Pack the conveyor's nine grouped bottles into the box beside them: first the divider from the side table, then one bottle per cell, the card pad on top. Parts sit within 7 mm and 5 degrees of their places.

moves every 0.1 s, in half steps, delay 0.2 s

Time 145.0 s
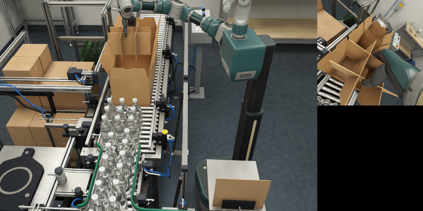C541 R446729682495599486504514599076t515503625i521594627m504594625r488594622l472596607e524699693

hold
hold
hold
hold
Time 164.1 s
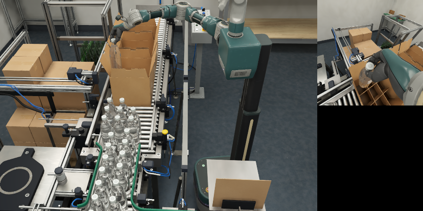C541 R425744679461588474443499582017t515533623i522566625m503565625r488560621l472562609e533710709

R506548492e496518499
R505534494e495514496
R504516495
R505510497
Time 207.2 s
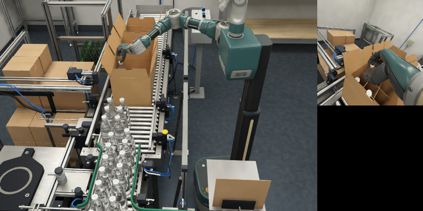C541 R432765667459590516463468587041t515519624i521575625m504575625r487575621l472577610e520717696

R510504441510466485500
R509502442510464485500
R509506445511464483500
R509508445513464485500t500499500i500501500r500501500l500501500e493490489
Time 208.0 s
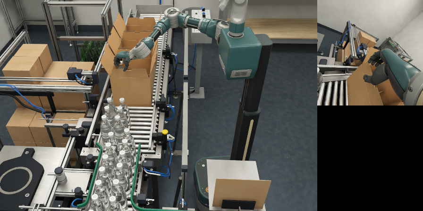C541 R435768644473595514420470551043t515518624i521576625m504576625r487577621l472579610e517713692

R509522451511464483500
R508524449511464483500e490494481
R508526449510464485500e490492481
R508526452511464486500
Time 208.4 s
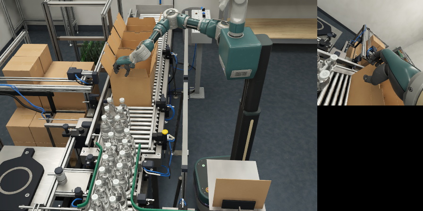C541 R437772634480597515407477527043t515518624i521576625m504576625r487577621l472579610e516714689

R510528454513466485500
R508530452511466483500
R509534448510464485500
R509536445510464485500
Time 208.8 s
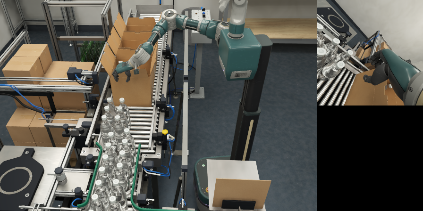C541 R438778625487597519401486502043t515518624i521576625m504576625r487577621l472579610e513713684

R511546436509468486500
R510552431509474489500e479518447
R511548439506484492500
R510534454503492497500
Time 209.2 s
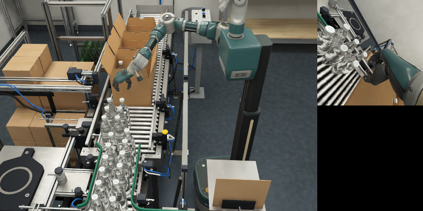C541 R440787613492597523402498478043t515518624i521576625m504576625r487577621l472579610e510715678

R509520476
hold
hold
R501498498
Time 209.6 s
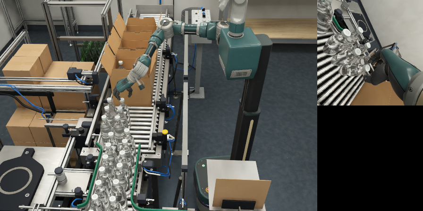C541 R441793606493597525404501473043t515518624i521576625m504576625r487577621l472579610e507719670

hold
R497504500
R491510508
R487520513t500501500i500499500r500499500l500499500
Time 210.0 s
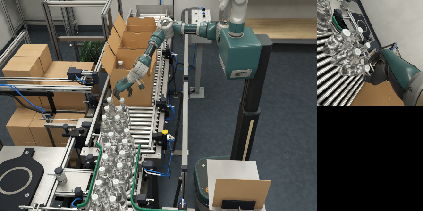C541 R441793606493597525404500473043t515518624i521576625m504576625r487577621l472579610e507719670

R487526513
R491532508t500503500m500499500r500498500
R496532502t501507499i500497500m500498500
R501528498t500501500i500499500m500499500r500497500l500497500
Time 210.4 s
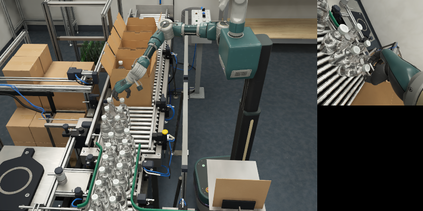C541 R438798608494597525404501473042t515518624i521575625m504576625r487576621l472578610e507721669

R504522498t501508499i500495500m500498500
R504516498t500499500i500499500m500498500l501500500
Rt500504500i500497500l501499500
Rt499496501i500501500
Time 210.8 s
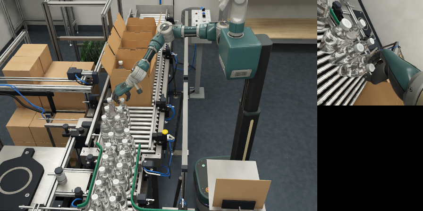C541 R438803609494597525404501473036t515523624i521573625m504574625r487573621l472576610e507725669

hold
Rt500503500i500495500m500495500r500495500l500497500
Rt500511500i500489500m500489500r500489500l500492500
Rt500512500i500488500m500488500r500488500l500490500
Rt500507498i500497499m500501499r500497500l500495500
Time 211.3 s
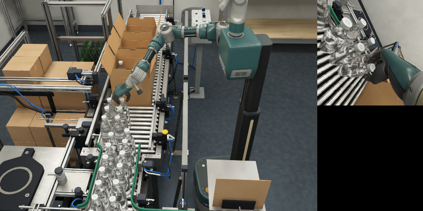C541 R437804609493597525404500473035t515522625i521572625m504572625r487573621l473575610e507725668

Rt502517493i500494496m500501497
Rt503526489i499489495m500497497
Ri499485494m500493497
Rt502523490i499482494m500492497
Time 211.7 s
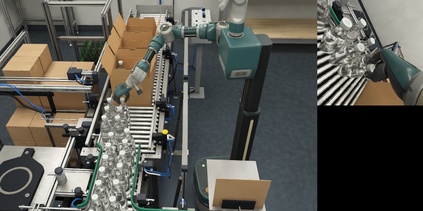C541 R437804609493597525404500473020t515532624i521567625m504567625r487564621l473566610e507725668

Rt502526488i499478493m501489496r500498500l500499500
Rt503527488m501489497r500497500l500497500
Rt503528487r500497500
Rt503529486i499478492
hold
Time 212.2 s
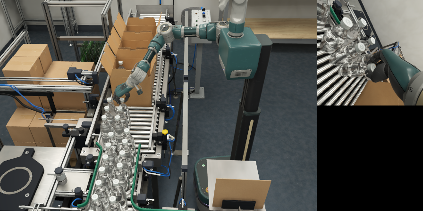C541 R437804609493597525404500473017t516534623i521567625m504566624r487563622l473565610e507726668

R501496498
hold
hold
hold
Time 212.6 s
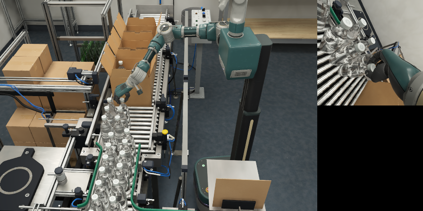C541 R437804609493597525404500473017t516534623i520567625m504565625r487562622l473564610e507726668

R503490500
R503484500e499486502
R501470498
R501454496t501529486m500489495
R501434496
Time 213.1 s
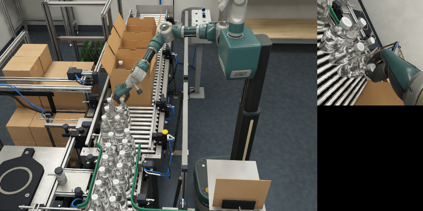C541 R437804609494597525404501473017t517534623i520567625m504566625r487562622l473564610e507725669

R503416497
R503400497e501448511
R501390496e502442507
R501384496502500501500e503442505
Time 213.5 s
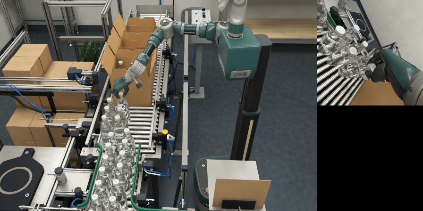C541 R437791609493597524404500473016t516535623i520567625m503565625r487562622l473564610e507719671

R501378498e506446508
R501372498t500528487i500477492e509442508
R502374501e511446506
R502374504e512446505
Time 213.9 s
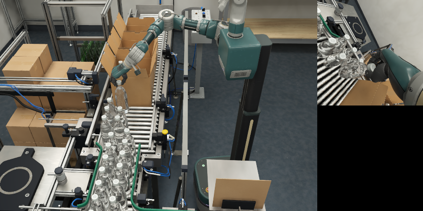C541 R437768609493597525404500473016t516535623i520567625m503565625r487562622l473564610e508708673

R502376510e513448506
R505378519e517452511
R506386531e519456515
R507396545502500501500e524462525
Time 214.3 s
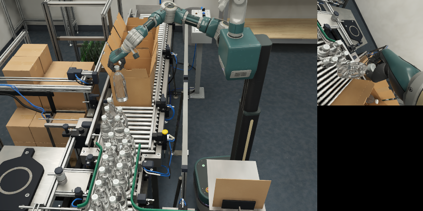C541 R437744611493597525404500472016t514534623i521566625m503566625r487562622l473564610e511696675

R508406556e526468532
R510420570e530478543
R511430584500500503500t502527488i499479492m501488494e533486551
R512448595e539496560
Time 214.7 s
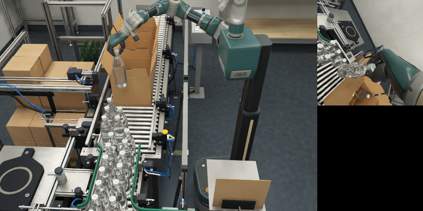C541 R438727619492597525404500472016t514534623i521566625m503566625r487562622l473564610e516689680

R516460604e542504563
R515472608502502501500e543512564
R517480612503502503500e546516564
R517486612e550520562
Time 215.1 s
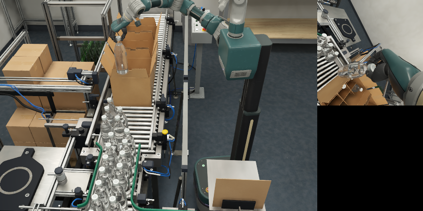C541 R440716641491597525404498472016t514534623i521565625m503565625r487562622l473564610e524687693

R517490612e551522557
R515494614502500501500e552524553
R515496614502500504500e550526549
R517500612e548528545
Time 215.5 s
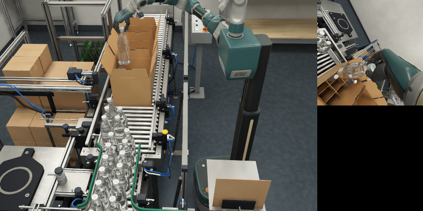C541 R443715665490596525404497473016t514534623i521565625m503565625r487562622l473564610e534691706

R517508605e544530538
R515520595502500501500e539528532
R514532584e537528528
R513546570e532530524
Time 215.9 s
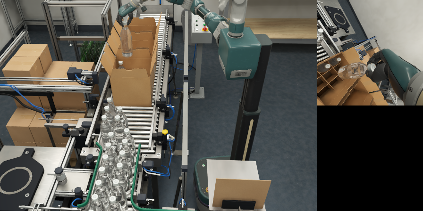C541 R446718688489596526404496473016t514534623i521565625m503565625r487562622l473564610e544696715

R510560554500500503500t503528487e529532521
R508576538e524532517
R508584525e524526515
R508586512502500501500
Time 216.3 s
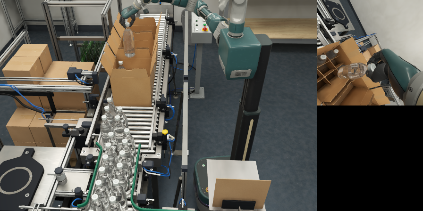C541 R447727701488596526404495473016t514534623i521565625m503566625r487562622l473564610e551703720

R506582505
R507574498
R505564497
R505548497
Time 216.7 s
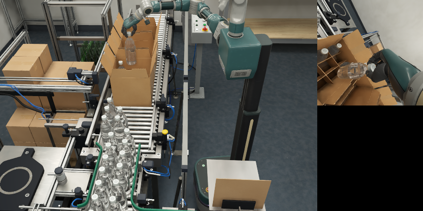C541 R447748706488596526404495473016t514534623i521565625m503566625r487562622l473564610e555708723

R505534497
R505518497t504528488m501487494
R505508497
hold
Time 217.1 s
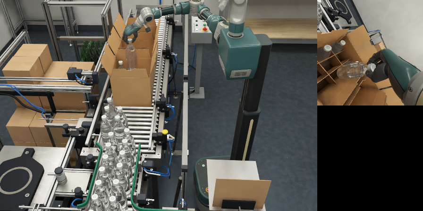C541 R447759706488596526404495473016t514534623i521565625m503566625r487562622l473564610e556711723

hold
hold
hold
hold
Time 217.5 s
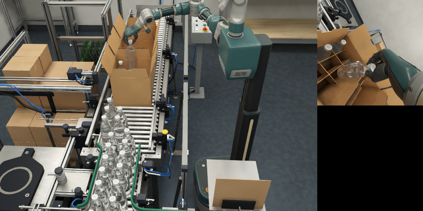C541 R448760706488596526404495473016t515534623i521565625m503565625r487562622l473564610e556711723

hold
R502492494
Rt503527488
hold
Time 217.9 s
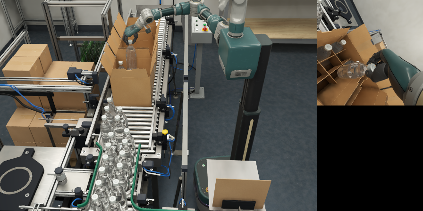C541 R448760706488596526404495473016t515534623i521565625m503565625r487562622l473564610e556711723

hold
hold
hold
hold
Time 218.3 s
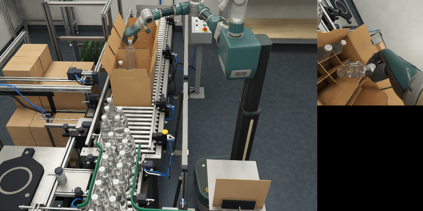C541 R447760706488596526404495473017t515534623i521565625m503565625r487562622l473564610e556711723

R505494497
R507494498
R508496499
R510496500502500501500
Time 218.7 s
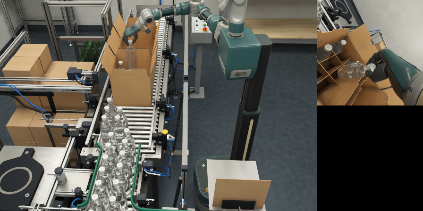C541 R448760706488596526404495473016t515534623i521565625m503565625r487562622l473564610e556711723

R512496502
R512496502
R512498502503500500500
R510500500
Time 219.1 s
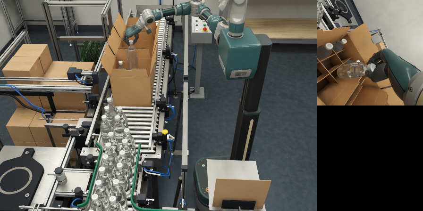C541 R449761706488596526404495473017t515534623i521565625m503565625r487562622l473564610e557712724

R510502500
R510502500502500501500
R508504499
R507504498
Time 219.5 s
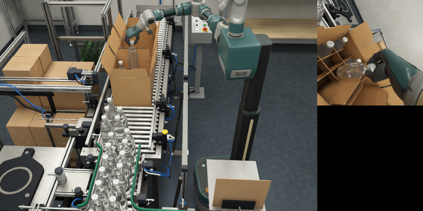C541 R450763707488595527404496473017t515534623i521565625m503565625r487562622l473564610e558712724

R505504497t501527488m502487493
R503504497502500501500
R503504497
R504504495
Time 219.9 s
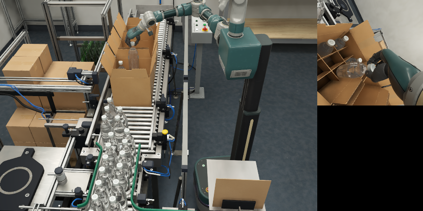C541 R451765708488595528404496473017t515533623i521565625m504565625r487562622l473564610e559713725

R504502495
R504502495
R504504498
R504504498t502528488i498479492m500487493
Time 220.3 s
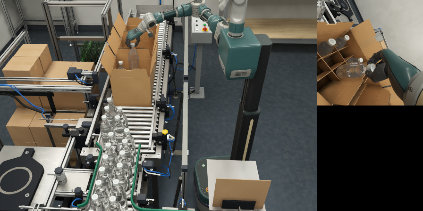C541 R451767708488595528404495473017t515533623i522565625m505565625r487562622l473564610e559713725

R504500495
R504494495
hold
hold
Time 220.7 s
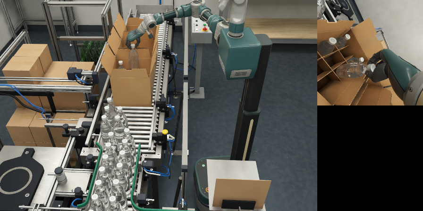C541 R451770708488595528404495473017t515533623i520565625m505565625r487562622l473564610e559714724

hold
R501506498500500500500
R498522499500498497500
R498538499497498495500
R497542500497500495500e479504491
